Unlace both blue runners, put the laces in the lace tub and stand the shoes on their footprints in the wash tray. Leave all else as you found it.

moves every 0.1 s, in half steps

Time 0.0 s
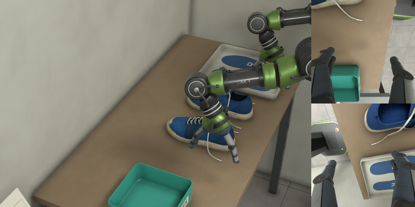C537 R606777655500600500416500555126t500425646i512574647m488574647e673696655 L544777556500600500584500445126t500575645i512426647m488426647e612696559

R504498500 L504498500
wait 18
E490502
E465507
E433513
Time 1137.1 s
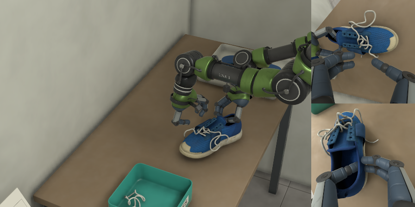C537 R557794615442575468452501588001t500488628i512505629m488508631e652708628 L531777596535591522423541451034t500526630i512475631m488475631e595704543

hold
L508526499505510506500t500495500i500505500m500505500
L514552498508518514500t500488500i500512500m500512500
L521566497509520516500t500496499i500502499m500501499
L521562502508516514500t500493496i500506497m500506497
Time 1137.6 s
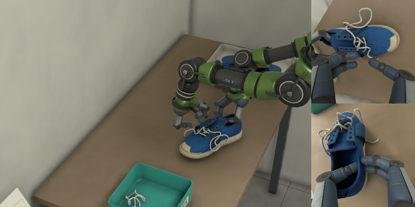C537 R557794615442575468452501588001t500488628i512505629m488508631e652708628 L532783596532592523418539458020t500519630i512482631m488482631e598705542

L518554505t500495500i500505500m500505500
L515544509502504505500t500494498i500506499m500506499
L510530507t500500502i500501501m500501501
L506516504501500502500t500498500i500502500m500501500
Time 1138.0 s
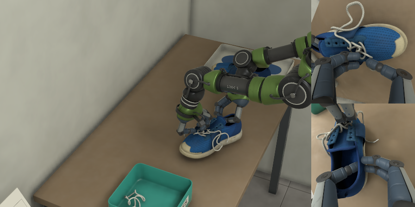C537 R557794615442575468452501588001t500488628i512505629m488508631e652708628 L534790597530593523415537462011t500514628i512486630m488486630e599706541

Lt500493497i500505498m500505498
Lt500488493i500509496m500509496
Li500509496m500509496
Lt500495498i500505499m500505499
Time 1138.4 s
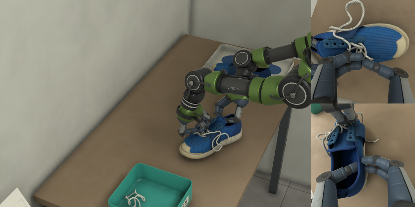C537 R557794615442575468453501588001t500488628i512505629m488508631e652708628 L535791597529593524415536463000t500505623i512493627m488492627e599706541

L503498501t500509506i500494504m500495504
Lt500510507i500491505
Li500490505
Lt500501502i500497503m500500501
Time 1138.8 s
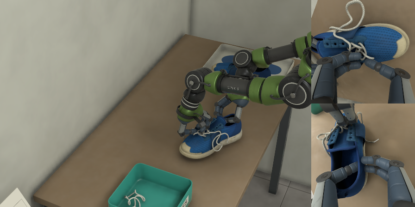C537 R557794615442575468453501588001t500488628i512505629m488508631e652708628 L535791597529593524415536463006t500512628i512488630m488489630e599706541

L503500501t500496501i500504500m500505500
L503502501i500506499m500505500
Lt500495500i500507499m500505500
Lt500495500i500506499m500505500
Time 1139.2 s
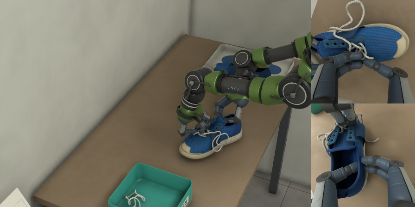C537 R556794615442575468453501588001t500488628i512504629m488508631e651708628 L535791597529593524415536463000t500509629i512491631m488493630e599706541

Lt500495500i500505500m500505500
Lt500495500i500505500m500505500
Lt500495500i500506499m500505500
L501498502i500506499
Lt500495497i500505497m500504498
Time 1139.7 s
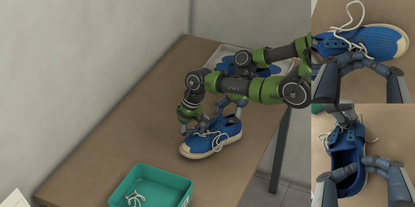C537 R556794615442575468453501588001t500488628i512505629m488508631e651708628 L535791597529593524415536463000t500505631i512494633m488497632e599706541

Lt500488491i500511493m500509494
Lt500483485i500515489m500514490
Lt500482485i500516489m500514490
Lt500484487i500515490
L503498501t500486489i500514491m500510493
Lt500488491i500513492m500508494
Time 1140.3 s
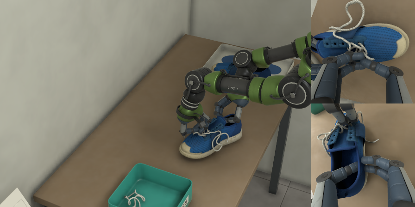C537 R557794615442575468453501588001t500488628i512505629m488508631e652708628 L535791597529593524415537463000t500502628i512494632m488500630e599706541

L502496499m500509494
L502494499t500487491
L501492497t500487490i500514491
L503490497497500499500t500486489m500510493
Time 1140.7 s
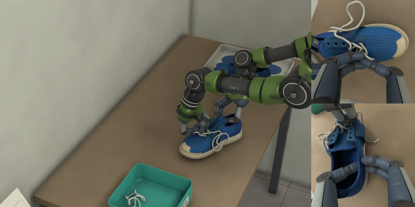C537 R557794615442575468453501588001t500488628i512505629m488508631e652708628 L535790597529593524415536463000t500503628i512494632m488500630e600706541

L502486495495498498500
L504484494491498495500i500515490m500511492
L503482492486496493500t500485488
L504480489482496490500i500516490
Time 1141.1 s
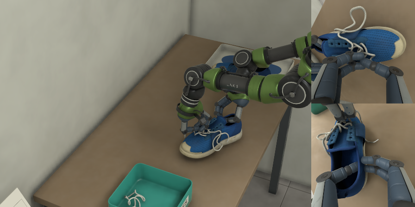C537 R557794615442575468452501588001t500488628i512505629m488508631e652708628 L535789596531593520416537460000t500502628i512494632m488500630e599706542

L507478486478496490500
L508478483477496488500
L510480484476496487500
L508486488482496489500
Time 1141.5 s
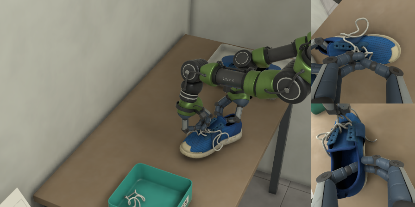C537 R557794615442575467452501588001t500488628i512505629m488508631e652708628 L537785593537593509420537453000t500503629i512494632m488500630e596704544

L505488491
hold
hold
hold
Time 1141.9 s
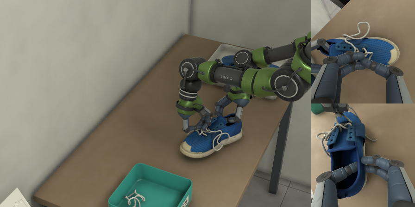C537 R557794615442575467452501587001t500488628i512505629m488508631e652708628 L537785592539592506421537451000t500503629i512494632m488500630e595704546

hold
L501494497498500501500
L500492496
L501488493496502500500
L502486490495502498500
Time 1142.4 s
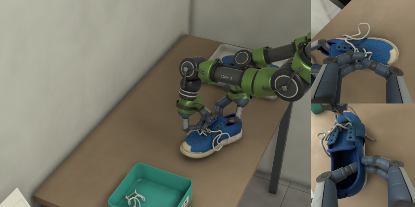C537 R557794615442575467452501587001t500488628i512505629m488508631e652708628 L537784592539592505421536451000t500503629i512495632m488500630e595704546

L503484488494502496500
L503482488495500498500
L502484490495500498500
hold
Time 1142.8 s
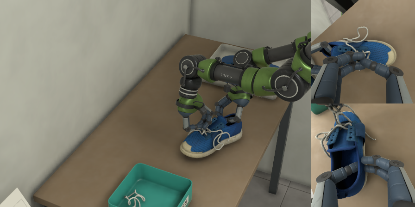C537 R557794615442574467451501587001t500488628i512505629m488508631e652708628 L538782590540592502421536450000t500503629i512495632m488500630e595704546

hold
hold
hold
hold
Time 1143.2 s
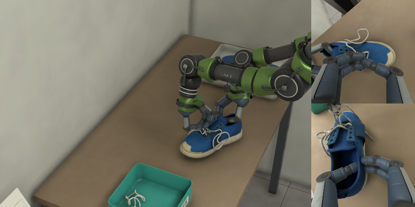C537 R557794615442575467452501588001t500488628i512505629m488508631e652708628 L538781590541591501421536450000t500503629i512495632m488500630e595704546

hold
hold
L497494499
L497492499
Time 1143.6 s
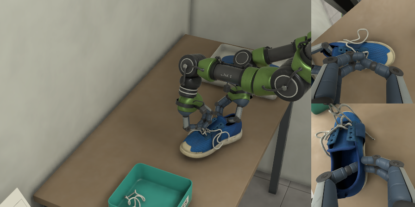C537 R557794615442575467452501588001t500488628i512505629m488508631e652708628 L538781590541591501421536450000t500503629i512495632m488500630e595704546

L495488498
L494486496
L491482495
L490480493
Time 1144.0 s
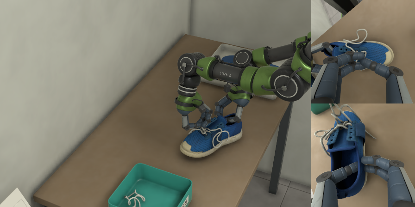C537 R557794615442574467452501587001t500488628i512505629m488508631e652708628 L537780590541591501421536450000t500502629i512495632m488500630e594703546

L489476494
L489474494
L489478496i500511492m500511493
L491480495500502500500t500488491
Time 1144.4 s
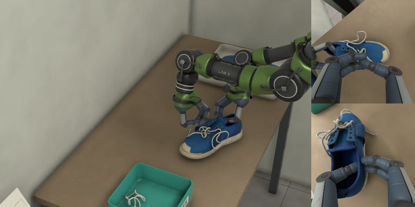C537 R557794615442575468452501588001t500488628i512505629m488508631e652708628 L535776588541591501421536450000t500499626i512499630m488500629e594703545

Lt500505504i500497501m500496502
L497490499
Lm500496501
Lt500503501
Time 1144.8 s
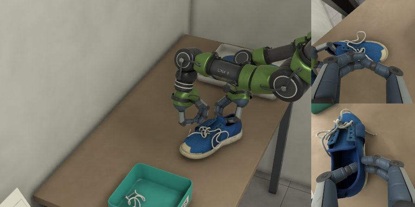C537 R557794615442575468452501588001t500488628i512505629m488508631e652708628 L534774588541591501421536450000t500502628i512496631m488497630e594703545

Lt500504501m500498500
hold
Lt500503501
hold
Li500500499
hold
Lt500503501
Lm500498501
hold
Lt500502501
Lt500501500i500501499m500499500
hold
L499502507505498502500t500501500i500500499m500499499
L494508520516494502500t500508502i500493501m500492501
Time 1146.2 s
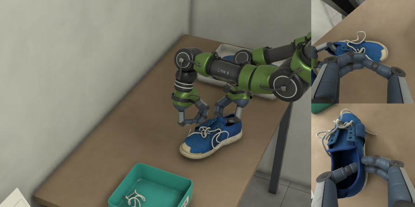C537 R557794615442575468453501588001t500488628i512505629m488508631e652708628 L534775588540591501421536450000t500505627i512496630m488496630e594703545

L489514534526490504500t500516502i500484501m500486501
L484518542534488502500t500520501i500480500m500480500
L483518540532488503500t500516500i500484500m500484500
L489512529523490503500t500509500
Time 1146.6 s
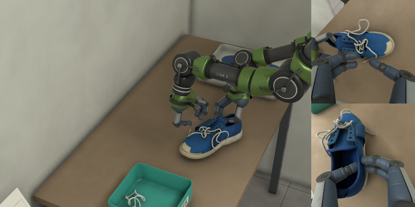C537 R557794615442575468453501588001t500488628i512505629m488508631e652708628 L531777594539590518423542452028t500523629i512479630m488478631e593703544

Lm500496500
hold
Lt500499500
L503498501500500500500t500499500
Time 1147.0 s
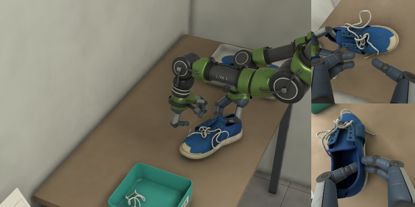C537 R557794615442575468453501588001t500488628i512505629m488508631e652708628 L531778596538590523424544452035t500526629i512475631m488475631e593704544

L503498501500502500500t500498500i500503500m500503500
L508502499509510505500t500490500i500511500m500511500
L517506494518520511500t500495500i500504500m500504500
L526510489529528515500t500493497i500505498m500505498
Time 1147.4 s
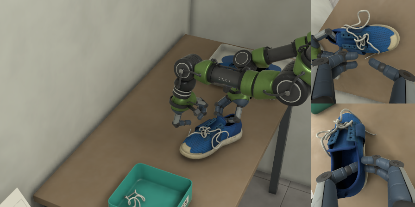C537 R557794615442575468453501588001t500488628i512504629m488508631e652708628 L532779596536589526420544460022t500520629i512481631m488481631e595705542

L529512487532532518500t500496500i500505500m500505500
L529512487535534519500t500496501i500505500m500505500
L529512487536534521500
L530512489536534521500t500498499i500502499m500502499
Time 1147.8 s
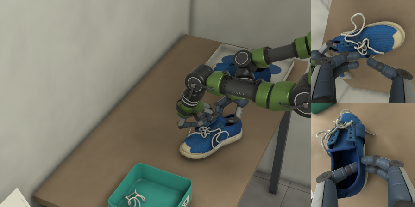C537 R557794615442575468453501588001t500488628i512505629m488508631e652708628 L536780594534588535411542481014t500516630i512486631m488485631e605709534

L530514489534532522500t500491495i500507497m500507497
L528518494530528517500t500498499i500501500m500502500
L524524500524522513500t500495497i500504498m500504498
L522528510515514509500t500503503i500498502m500498502
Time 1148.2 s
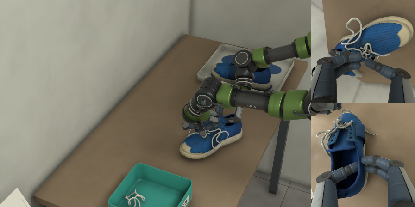C537 R557794615442575468453501588001t500488628i512505629m488508631e651708628 L540784593531584545406533504005t500511627i512489629m488489629e613710529

L520534515
L514528516
hold
hold
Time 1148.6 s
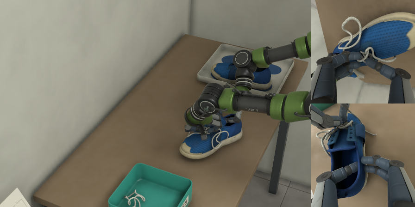C537 R557794615442575468453501588001t500488628i512505629m488508631e651708628 L542788595531583546405532507009t500514629i512488631m488487631e614710528

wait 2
Lt500498500i500503500m500503500
Lt500495500i500505500m500505500
Li500505500m500505500
Lt500495500i500505500m500505500
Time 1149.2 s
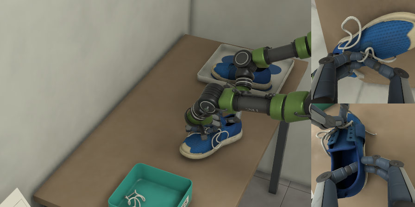C537 R557794615442575468453501588001t500488628i512505629m488508631e651708628 L542788595531583546405532506002t500510629i512491631m488491631e614710528

Lt500495500i500505500m500505500
Lt500495500i500506500m500505500
Lt500495500m500506500
Lt500494500i500502499m500505500
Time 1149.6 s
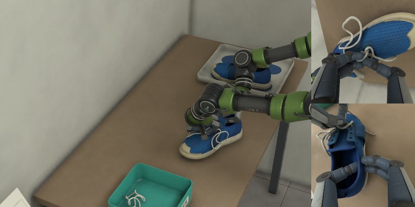C537 R557795615442575468453501588001t500488628i512505629m488508631e651708628 L542788595531583546405532506000t500507631i512493632m488496631e614710528

Lt500493496i500506496m500504497
Lt500487490i500512492m500509493
Lt500482484i500518488m500514489
L501498502m500513491
L498496501500498500500t500484487i500517490
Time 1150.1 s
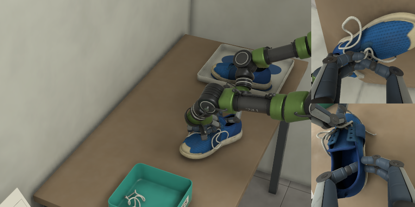C537 R557794615442575468453501588001t500488628i512505629m488508631e652708628 L542788595531583546405532506000t500502627i512496631m488500629e614710528

L496490500499496498500t500486489m500511493
L492486501499494498500
L489482500497494497500
L485480500496492495500
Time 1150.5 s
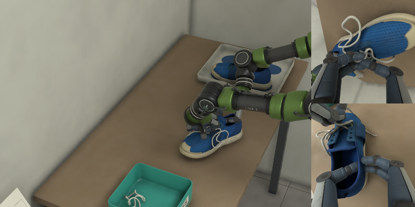C537 R557794615442575468452501588001t500488628i512505629m488508631e652708628 L541787595531583546406533504000t500502627i512496631m488500629e613710529

L479474503493488494500
L474470505491482491500t500486489
L469468510488476488500
L466464511487472486500
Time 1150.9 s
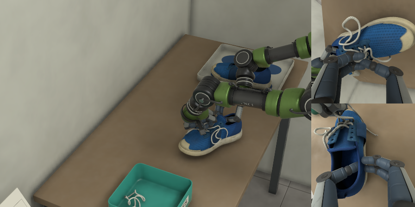C537 R557794616442575468453501588001t500489628i512505629m488508631e652708628 L538783596531583546408538494000t500502628i512495632m488500629e610710530

L462462513485470487500
L462462513485468487500
L470470511489476490500
L483480506492486493500
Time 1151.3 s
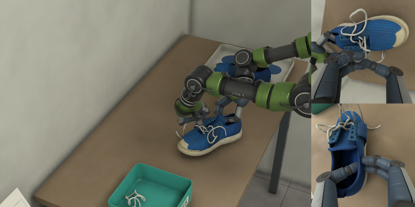C537 R557794615442575468453501588001t500489628i512506629m488508631e652708628 L533779598530584545412543478000t500502628i512495632m488500629e605708534

hold
hold
hold
hold
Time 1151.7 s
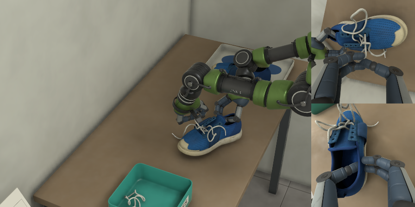C537 R557794615442575468453501588001t500489628i512506629m488508631e652708628 L532777598530585544414544474000t500502628i512495632m488500629e603708535

hold
L500498500
hold
hold
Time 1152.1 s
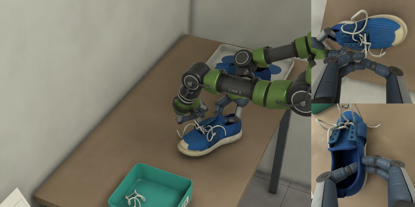C537 R557794615442575468453501588001t500489628i512506629m488508631e652708628 L532777598530585544414544474000t500502628i512495632m488500629e603708535

hold
hold
hold
hold
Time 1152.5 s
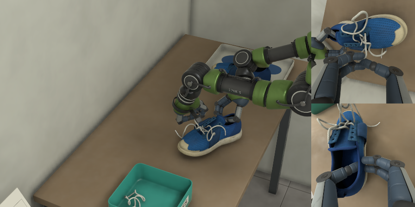C537 R557794615442575468453501588001t500489628i512505629m488508631e652708628 L532777598530585544414544474000t500502628i512495632m488500629e603708535

hold
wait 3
L502500499t500487489i500514490m500510493
L504500498t500496494i500505494m500501497
L506502499t500513500i500489499m500485501
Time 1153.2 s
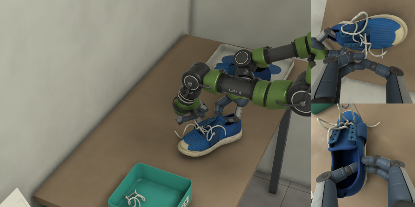C537 R557794615442575468453501588001t500489628i512505629m488508631e652708628 L532777598530585544414544474000t500502627i512496631m488499629e603708535

L508500499t500520502i500481500m500480501
L509488496t500521503i500480500
L509476491t500517502i500484500m500485501
L507470486493498499500t500509501i500493500m500491501
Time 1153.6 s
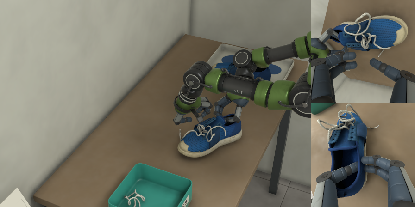C537 R556794615442575468453501588001t500489628i512505629m488508631e652708628 L533775598530585544414544474030t500524629i512476630m488479630e605708534

L502472484487496495500t500504500
L501488487476494491500
L498504490468494488500
L499518492463492486500
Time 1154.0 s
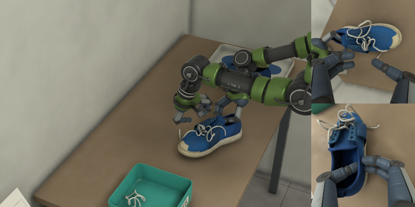C537 R556794615442575468453501588001t500489628i512505629m488508631e651708628 L533774595533588534417544466035t500527629i512475631m488475630e603708536

L498520495461492487500
L498516496471494489500
hold
hold
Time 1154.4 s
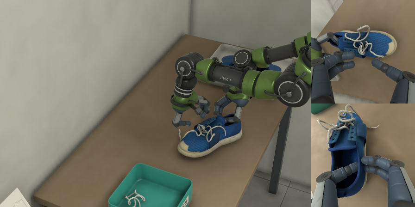C537 R556794615442575468453501588001t500489628i512505629m488508631e652708628 L532777594537590522421543457035t500527629i512475631m488475630e596705541

L504500498
L502498499498500501500
hold
hold
hold
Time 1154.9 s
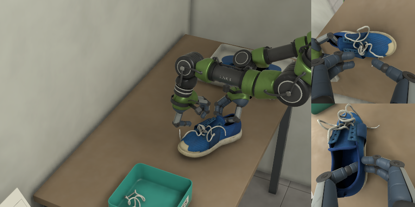C537 R556794615442575468453501588001t500489628i512505629m488508631e652708628 L532777594537590521421543456035t500527629i512475631m488475630e596705542

L516512506498500505500t500495500i500505500m500505500
L528524509495498509500
L528524509i500505500m500505500
Li500502500m500501500
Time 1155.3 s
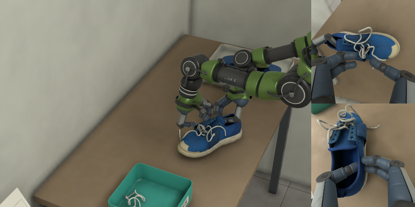C537 R556794615442575468453501588001t500489628i512505629m488508631e652708628 L535780595535592519420540455026t500522629i512479631m488479630e599706541

L508504503t500496498i500503499m500503499
Lt500497500i500502500m500502500
Lt500495498i500504499m500504499
Lt500500501i500501500m500501500
Lt500496499i500504499m500503499
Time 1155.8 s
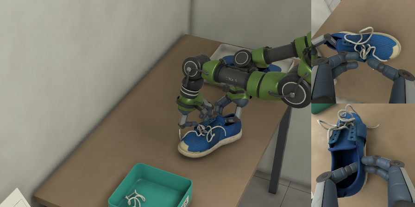C537 R556794615442575468453501588001t500489628i512505629m488508631e652708628 L536780595534592519420539454019t500518628i512482630m488483630e599706541

L505506502t500500501i500501500m500500501
L508516503t500495498i500504499m500504499
L511528506t500499500i500501500m500501500
L512534508498502501500t500493497i500505498m500506498
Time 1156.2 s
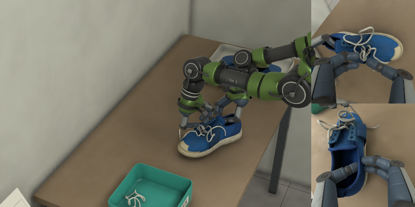C537 R557794615442575468453501588001t500489628i512505629m488508631e652708628 L537783596534592519420539454013t500515627i512485629m488485630e599706542

L511530506t500500501i500501500m500501500
Lt500495498i500504499m500504499
L505508502t500504503i500498502m500498502
hold
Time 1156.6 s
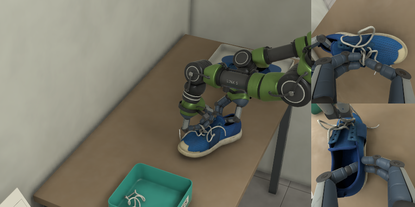C537 R556794615442575468453501588001t500489628i512505629m488508631e652708628 L538786597534592518419538455007t500512627i512488629m488487629e599706542

hold
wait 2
Lt500496500i500504500m500505500
Lt500495500i500505500
Lt500495500i500505500m500505500
